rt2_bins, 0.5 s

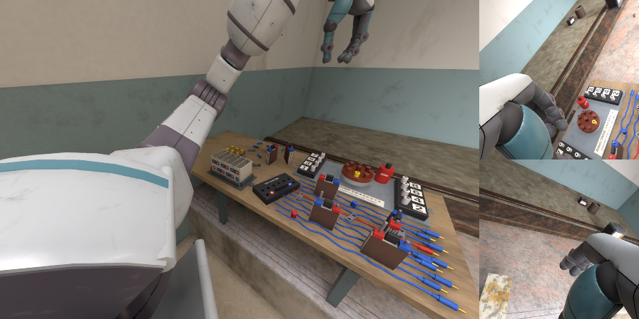R 804 -215 360, 0 0 -100, 100 -1 0, 119, tips 21 -14 152, 30 130 154, 6 130 155. L 622 487 514, 1 4 -100, -99 10 -1, 35, tips 22 -27 154, 33 -82 155, 9 -83 155. Base. Head 70 31. Camera 191 84 500, 29 80 -52, 94 -34 0

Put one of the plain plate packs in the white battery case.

0 128 128 128 128 128 128 0 128 128 128 128 128 128 128 128 128 162 210 128 138 123 108 207 128 121 127 128 131 127 128 131 127 128 128 128 128 128
